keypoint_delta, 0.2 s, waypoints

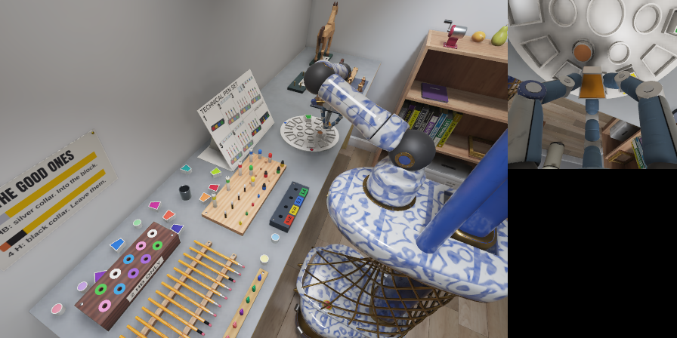R 363 749 1065, -1 100 0, 49 1 87, 26, tips 0 -22 146, 19 11 146, -17 9 146. Base. Camera 822, 1 70 71, 100 -2 0

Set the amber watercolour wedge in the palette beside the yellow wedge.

R525512508507500515497499487t500506498i493494497m506497497 B500500500
